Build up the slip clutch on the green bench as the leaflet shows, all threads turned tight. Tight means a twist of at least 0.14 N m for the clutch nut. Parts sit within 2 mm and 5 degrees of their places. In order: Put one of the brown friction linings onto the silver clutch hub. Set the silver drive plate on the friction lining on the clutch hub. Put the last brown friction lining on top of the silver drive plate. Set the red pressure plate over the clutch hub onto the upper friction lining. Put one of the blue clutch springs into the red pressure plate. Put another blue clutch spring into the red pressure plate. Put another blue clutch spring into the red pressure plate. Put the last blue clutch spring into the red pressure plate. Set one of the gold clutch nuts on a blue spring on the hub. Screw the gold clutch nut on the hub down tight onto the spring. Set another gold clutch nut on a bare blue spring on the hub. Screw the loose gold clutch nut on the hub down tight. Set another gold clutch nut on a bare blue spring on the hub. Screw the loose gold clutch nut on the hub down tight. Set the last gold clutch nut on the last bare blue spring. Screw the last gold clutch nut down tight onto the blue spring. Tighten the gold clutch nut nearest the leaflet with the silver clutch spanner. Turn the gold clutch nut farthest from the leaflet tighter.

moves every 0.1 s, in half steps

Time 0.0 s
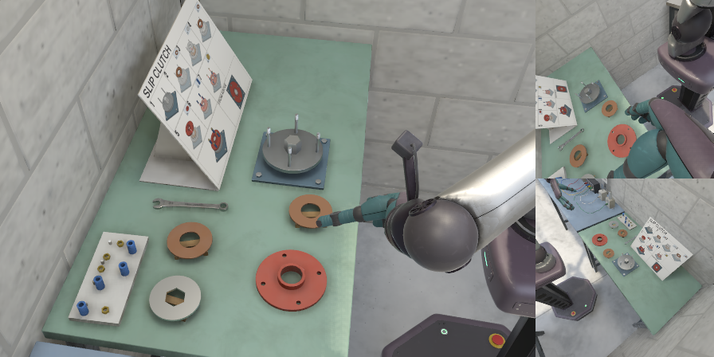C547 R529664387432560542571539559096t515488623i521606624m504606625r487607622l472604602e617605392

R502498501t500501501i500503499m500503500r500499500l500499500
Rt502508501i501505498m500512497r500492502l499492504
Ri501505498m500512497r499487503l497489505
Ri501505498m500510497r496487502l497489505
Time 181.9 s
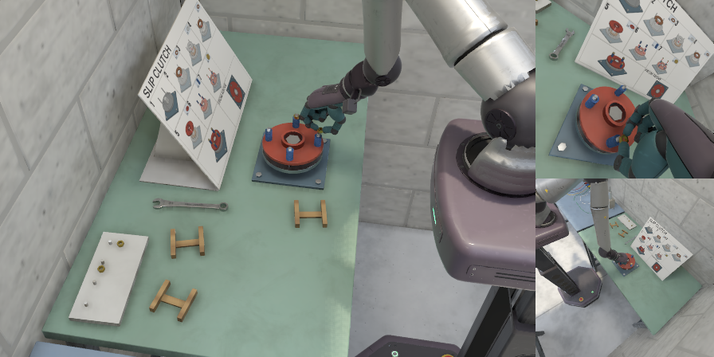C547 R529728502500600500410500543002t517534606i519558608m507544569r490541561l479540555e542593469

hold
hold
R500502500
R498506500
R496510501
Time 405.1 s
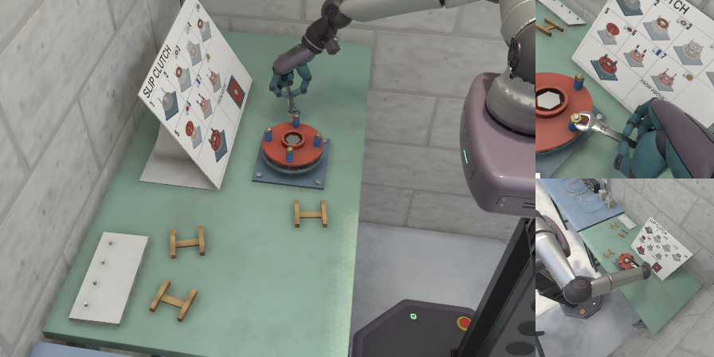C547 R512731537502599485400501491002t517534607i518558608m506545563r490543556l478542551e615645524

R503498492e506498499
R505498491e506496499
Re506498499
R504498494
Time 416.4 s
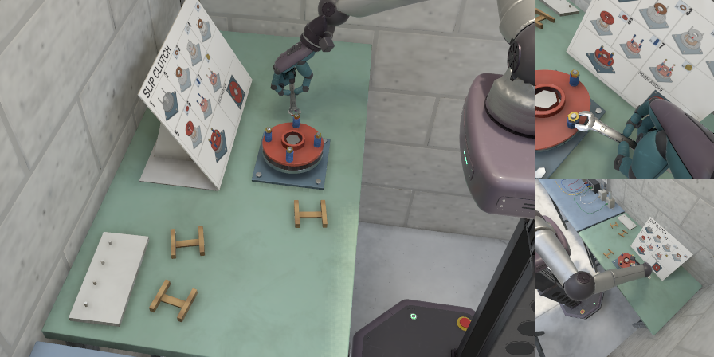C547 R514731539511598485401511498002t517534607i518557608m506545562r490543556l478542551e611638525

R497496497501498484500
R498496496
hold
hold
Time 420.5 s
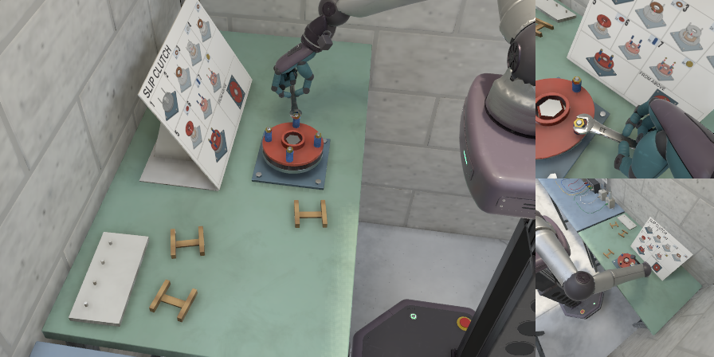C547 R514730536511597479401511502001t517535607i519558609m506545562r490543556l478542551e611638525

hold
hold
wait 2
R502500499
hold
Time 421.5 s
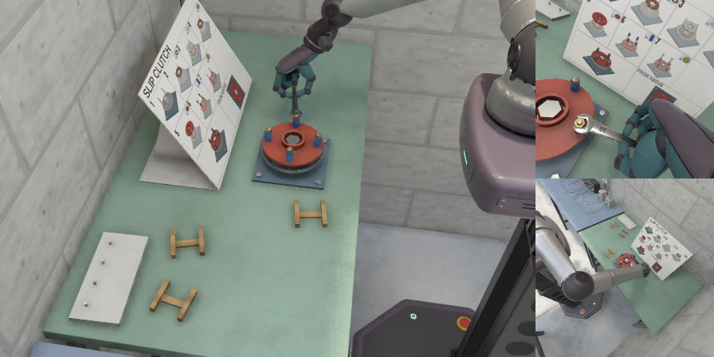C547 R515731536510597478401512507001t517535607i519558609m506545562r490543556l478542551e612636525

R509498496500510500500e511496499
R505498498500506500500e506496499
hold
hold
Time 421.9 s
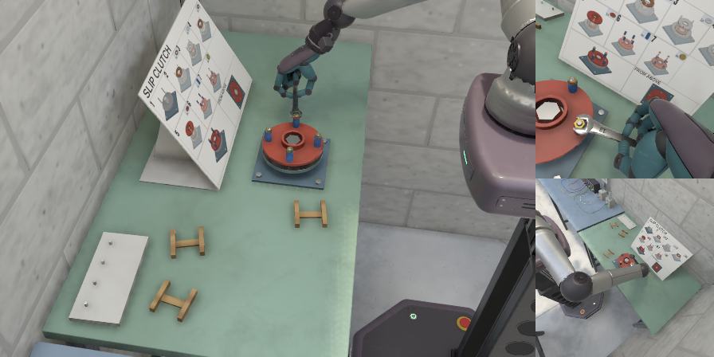C547 R516731536509597477401512512001t518535606i519559609m506545562r490543556l478542551e614636525

hold
hold
R505498498500504500500
R508498498500506500500
R508498498500506500500
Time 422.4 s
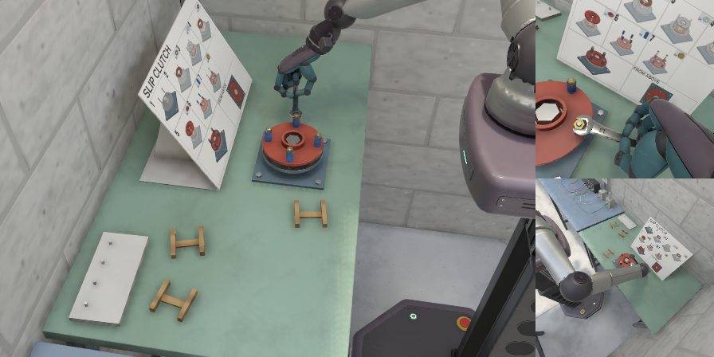C547 R516731536508597477402511514000t519539603i519558609m506545562r490543556l478542551e614635525

Rt500501500i501493495
hold
hold
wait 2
R501498497
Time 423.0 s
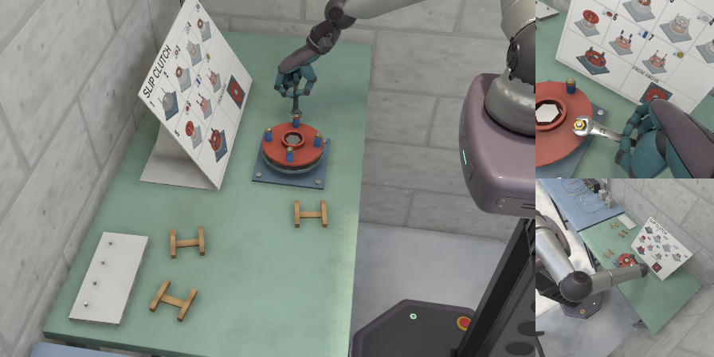C547 R516731536508597477402512515000t519540603i518558609m506545562r490543556l478542551e614634525

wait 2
R504498498
hold
Rm500500501
R505498498t499499501i501496497m500499504r500499502l501499502
R508498498t499497503i500498499m500499509r500498506l501498505
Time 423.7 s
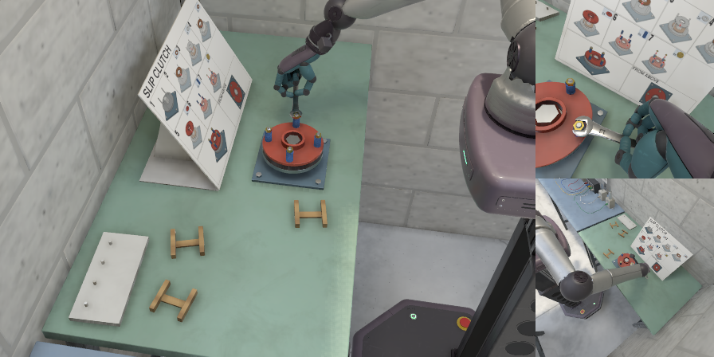C547 R516731536508597477402512515000t519540603i518558608m506545564r490543557l478542551e613634525

Rt499496503i500500499m500501508r500498508l501497506
Rt499496503i500499499m500500507l500499506
Rt499496503m500499504r500499505
Ri501496498m500499503r500500502l500500502
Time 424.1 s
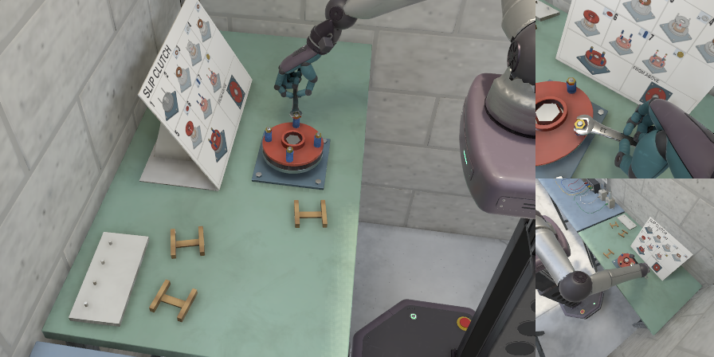C547 R516731536508597477402512515000t518538605i518561609m506544572r490541564l479539558e614634525

Rl500500501
Rt500500499i501495498
Ri501495497
Rt500500499i500496497
hold
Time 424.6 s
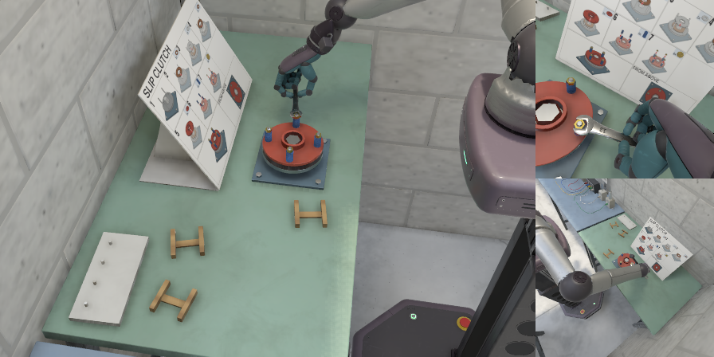C547 R516731536508597477402512515001t517536606i518560609m506543574r490540566l478539559e614634525

R505498498
R508498498502500504500i501496497
R508498498503500507500
R507498497507500510500
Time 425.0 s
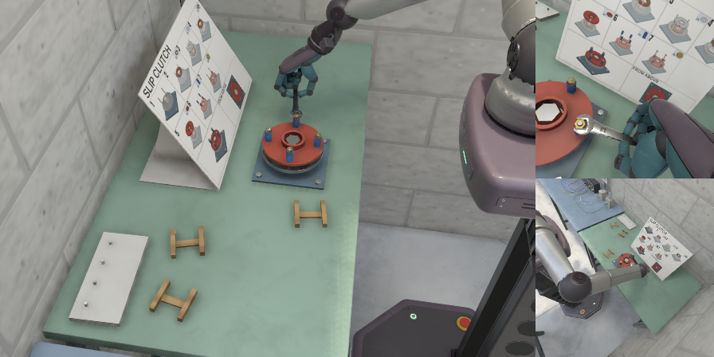C547 R517731536506597477402510515002t517535606i518560608m506543574r490540566l478539559e615634525

R505498498508500512500
R505500498508500514500i501495497
R505500498508500514500i501494497
R507500497511502515500
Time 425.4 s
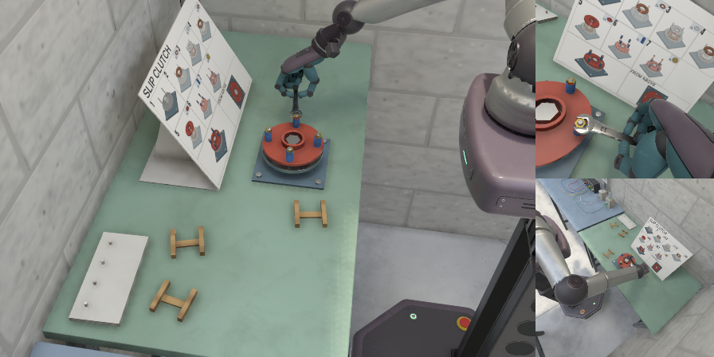C547 R516731536499598482401502515002t517535606i518560608m506544574r490540566l478539559e619635525

R507500497510502513500
R507500497507500510500
Ri501494497
R505498498502500504500i501493497
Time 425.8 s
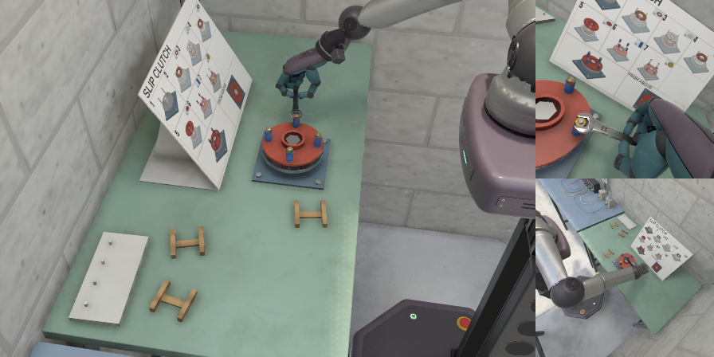C547 R516731536493599486401495516002t517535606i518561608m506544574r490540566l478539559e621636524

hold
hold
hold
R504500498i501493496
R499500498
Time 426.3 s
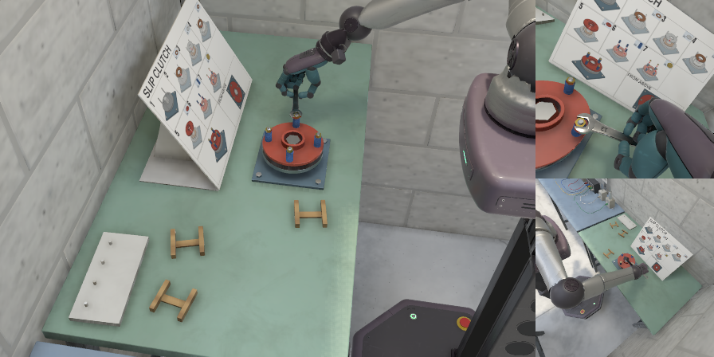C547 R516731536492599486401495516001t517535606i518560608m506544574r490540566l478539559e622636524

Ri501492496
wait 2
R502498499i501496498
R499498498t501503498m500500499r500500499
Rt501504498m500500497r500500497l501500498
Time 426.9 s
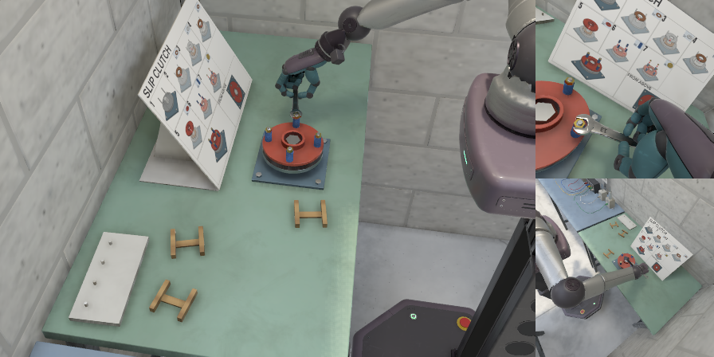C547 R516731536493599486401495516001t517535606i518559608m506543574r490541566l478539559e621636524

hold
Rm500500497r500500497l501500497
Rm500500497r500500497
Rm500500497l500501498
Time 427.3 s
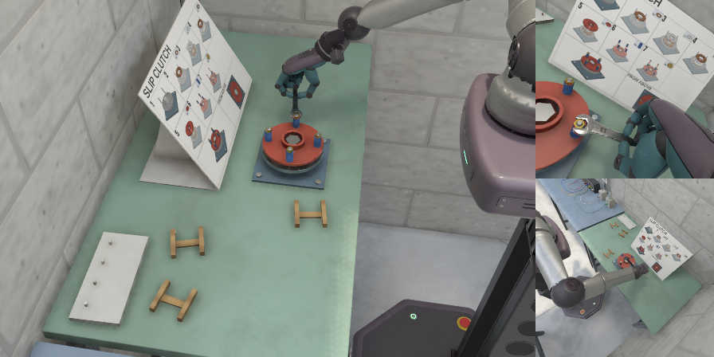C547 R516731536492599486401495516001t517535606i519559608m506544570r490540561l479539556e621636524

hold
Rm500500498r499501499l500501499
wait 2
R501498497500498500500
R499498498500494500500
R497498497500492500500
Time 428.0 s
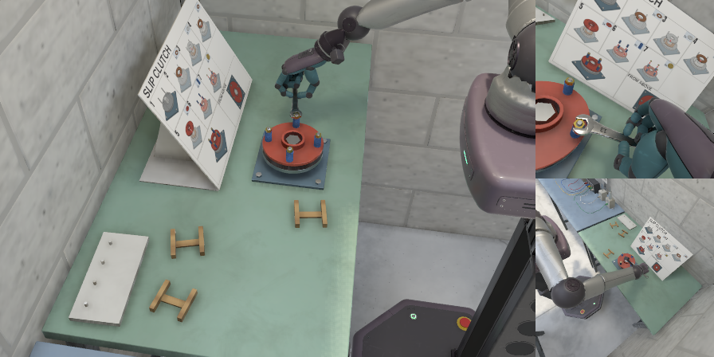C547 R515731536493599486401495515001t517535606i519559608m506544567r490541560l479541555e621637524

hold
R497496497500496500500
R499498498
hold
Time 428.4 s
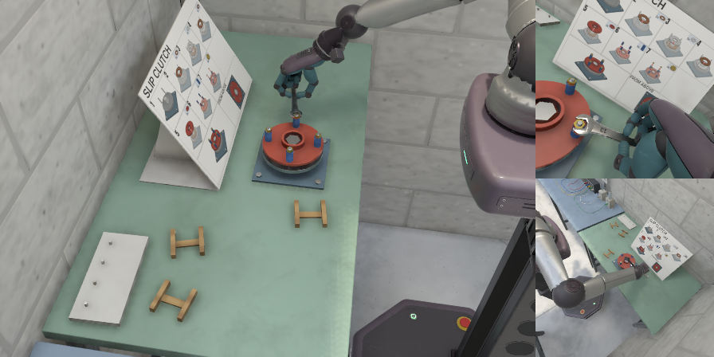C547 R515731536493599486401495512001t517535606i519559608m506544567r490541560l479541555e621639524

hold
hold
R501498497502498499500
R501498497502494499500
R501498497501490502500
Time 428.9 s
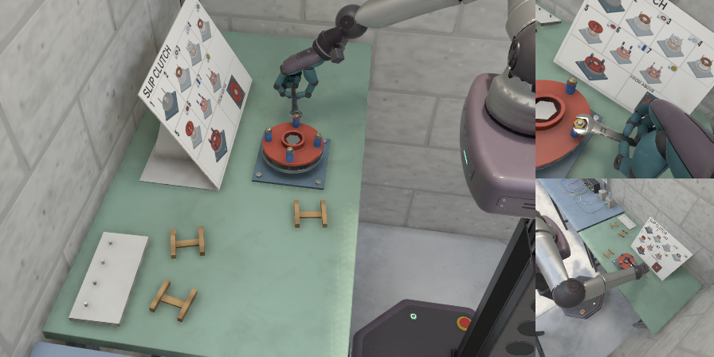C547 R515731536494599486401495510001t517535606i519559608m506544567r490541560l479541555e621639524

R501498497501488502500
R500498500500490500500
hold
R497498503
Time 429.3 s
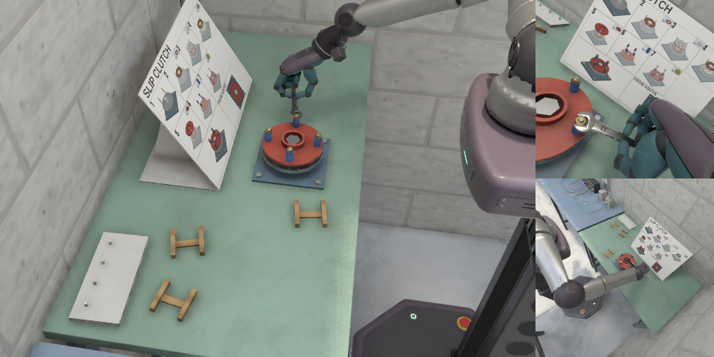C547 R515731536494599486400495505001t518535606i519559608m506544567r490541560l479541555e621642524

R498498505
R499498507
R500496509
R498496510i501495497m500501499r500501499l500500499
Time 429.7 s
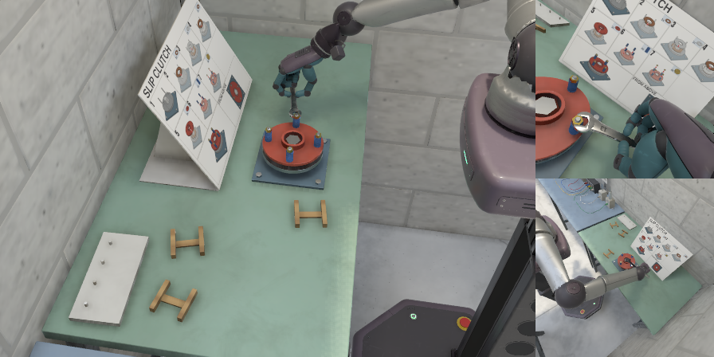C547 R514731537495599486400495504001t518535606i519559608m506544567r490541560l479541555e621643524

R497496508
R499496507t500505498i501494497m500501498r500501498l500501498
R499494507
R499492507t500506498m500500497r500501497l500501498
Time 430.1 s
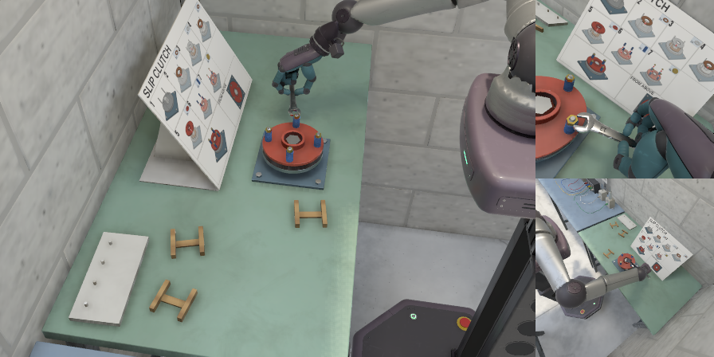C547 R514731539495599486400495504002t518535606i519558608m506545566r490542559l478541553e620643524

R498490505
R499488503
hold
hold
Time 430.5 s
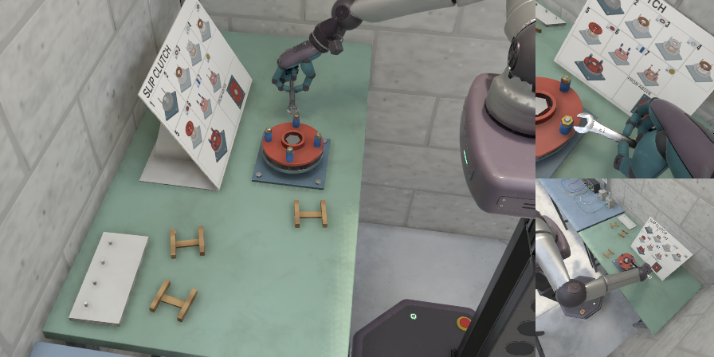C547 R513730540494599486400495505001t518535607i519557607m506545563r490543556l478542552e620643524

hold
hold
R502498514e499518498
R502500532
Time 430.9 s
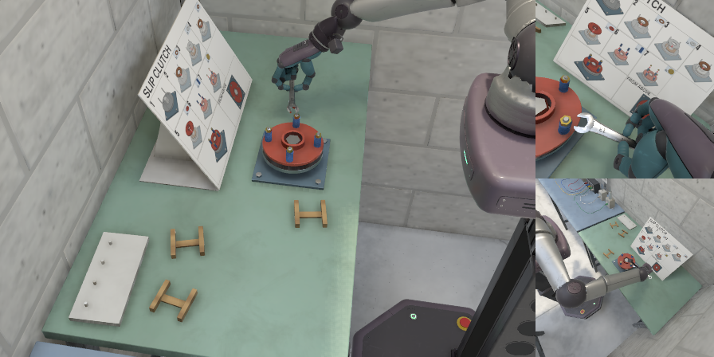C547 R513729541495599486400495504001t518535607i519557607m506545563r490543556l478542552e620643524

R503508545
R503518545
R502532534507500501500t500506496l501500499
R502542523513500500500i500496498
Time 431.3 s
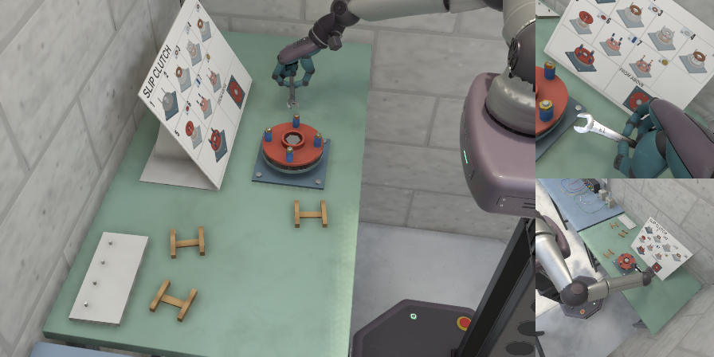C547 R514732548494599486400495504001t518534607i519557607m506545563r490543556l478542551e618649523

R501548513516500501500
R502550505516500501500
R502550499513500500500
R504544498513502500500
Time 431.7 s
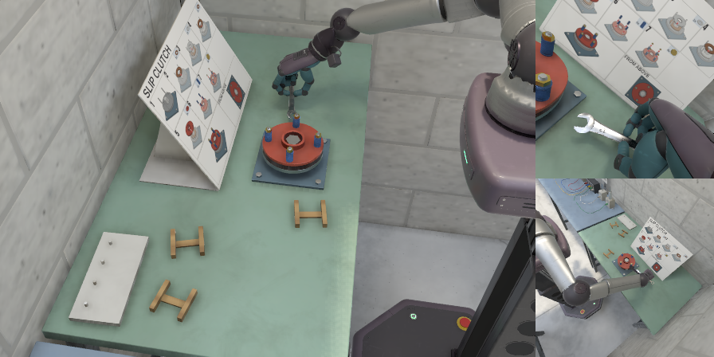C547 R514741550494600495400494504001t517535607i518557607m506545563r490543556l478542551e617652523

R501536497511502499500
R503526497507500501500
R501514497504500500500
hold
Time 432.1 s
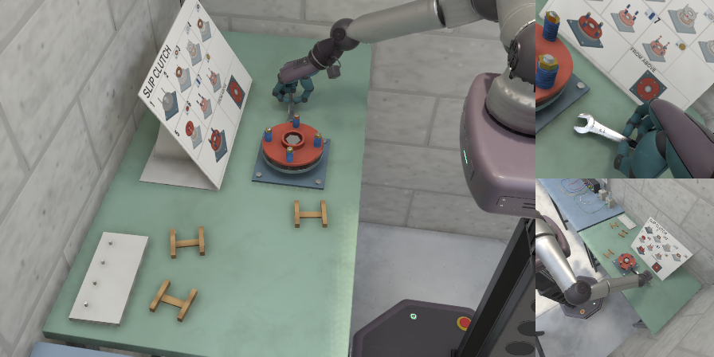C547 R514747550494600500400494504001t517535607i518557607m506545563r490543556l478542551e616654522

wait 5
R500498500
hold
hold
hold
hold
R503502497
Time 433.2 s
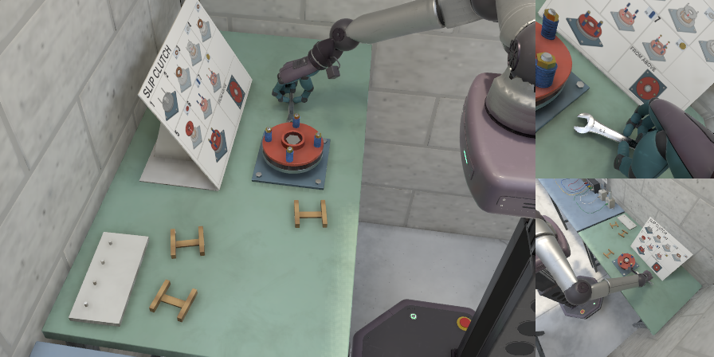C547 R514747551494600500400494504001t517535607i518557607m506545563r490543556l478542551e616654522

R503506497
R504510498
R504512498
R501512497
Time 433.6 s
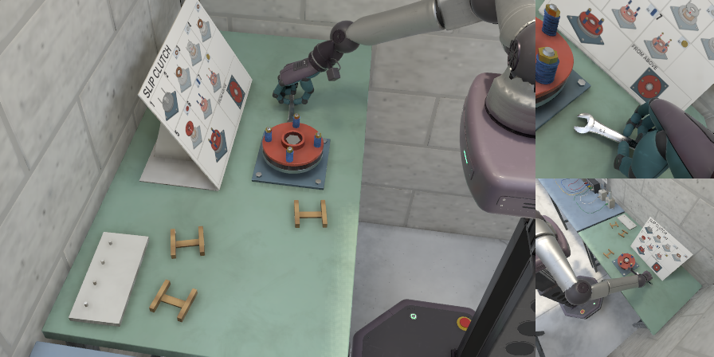C547 R514749551494600500400494504001t517535607i518557607m506545563r490543556l478542551e616656522

R501514497e502518495
R501512497t501507496i501497499e502520495
R502512499e499522494
R502512499e498516495
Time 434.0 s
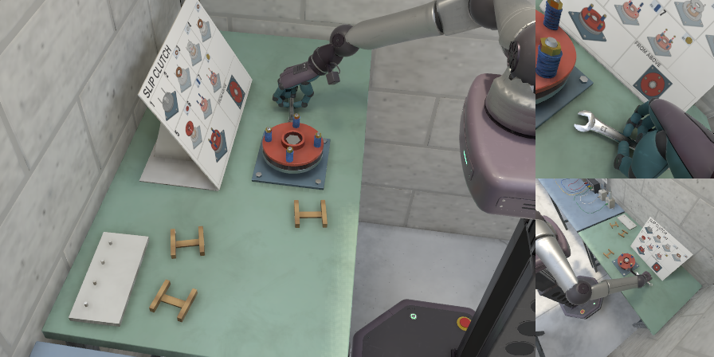C547 R514751551494600500400494504001t518535607i519558608m506545563r490543556l478542551e616659521

R501514497e496512495
R501514497
R501512497
hold
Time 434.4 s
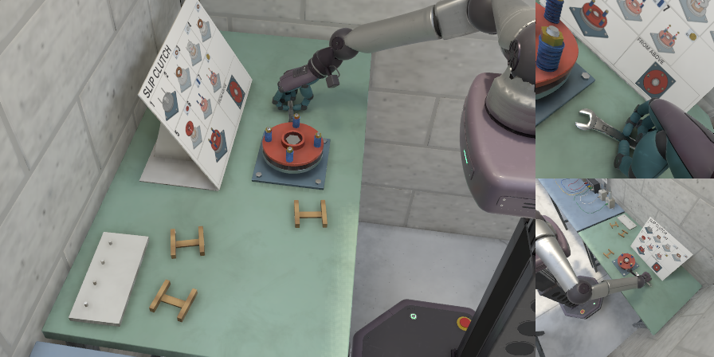C547 R514753551494600500400494504001t518536606i519559608m506545563r490543556l478542551e615661520

hold
R501498497
Rt500504498i500494497
hold
hold
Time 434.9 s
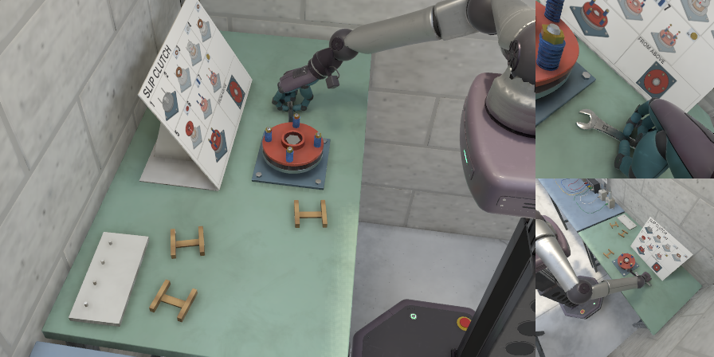C547 R514754551494600500400494504001t517536605i518559609m506545563r490543556l478542551e615661520

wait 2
Ri501495497
Rt500502499i500498499
Rt500499500i500501500
Rt500497500i500503500
Rt500496501i500503500
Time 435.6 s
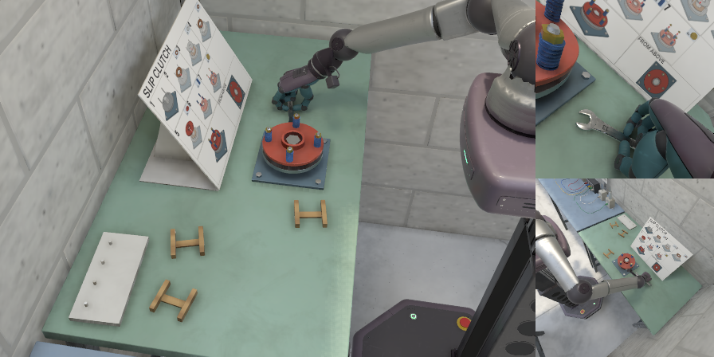C547 R514754551494600500400494504002t517535605i518560609m506545563r490543556l478542551e615661520

Rt500498500
Rt500499501m500499505r500499502l500498504
Ri500501499m500500506r500498506l500499503
Rt501499500i500500499m500500506r500499504l501498506
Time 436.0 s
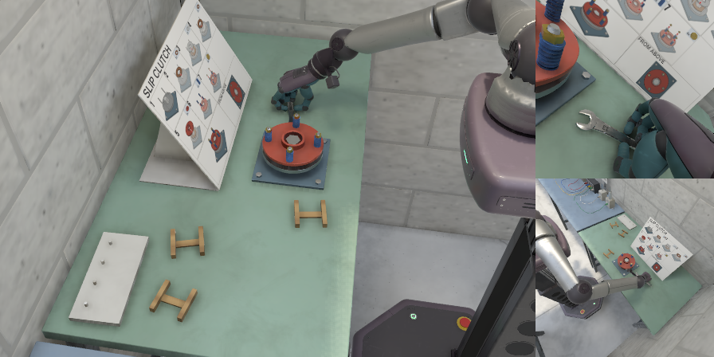C547 R514754551494600500400494504005t517533606i518562609m506544566r490542557l478541553e615661520

R501500497t501499500m500500506l501499504
Rm500499505r500500502l500500503
R501502497l500500502
R500502496m500500502r500500502l500500502
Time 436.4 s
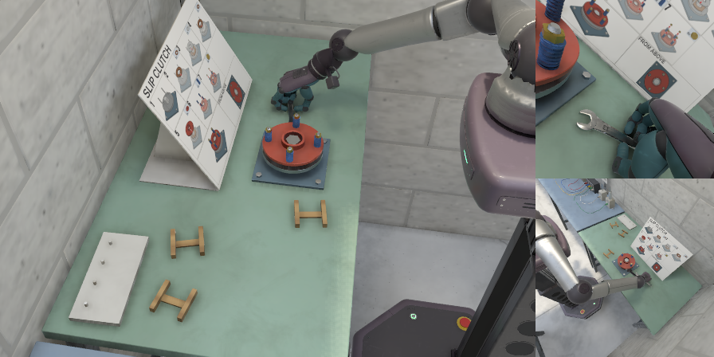C547 R514754551494600500400494504006t518532606i518563608m506543573r490541562l478540557e615661520

Rr500500502
Rr500500502
Rt500499501r500500502
hold
Rr500499501
Rr500499501
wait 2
Rt500504501i500495500l500500501
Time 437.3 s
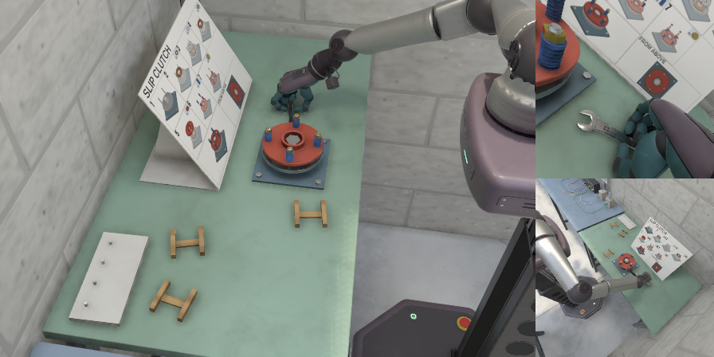C547 R514754550494600500400494504006t517532606i518563608m506543574r490540566l478539559e614661520

R501502497
Ri500495500
Rt500498500i500499500
Rt500500499i500497498m500500499r500500499l501500499
Rt501502499i501496498m500500497r500500497l501500497
